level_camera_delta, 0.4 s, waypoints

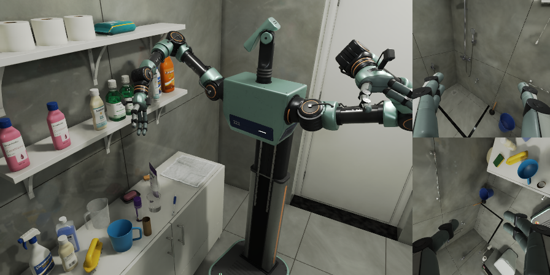R -275 509 1040, -1 73 -68, 8 68 73, 79, tips 0 -49 145, 12 47 147, -12 47 147. L 432 244 603, 6 29 -95, -99 -8 -9, 126, tips 0 75 145, 12 -74 147, -12 -74 147. Camera 1135, 0 47 88, 100 0 0

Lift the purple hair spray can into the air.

R498571475483519476501t500500500i500500500m500500500 L500500500500500500500
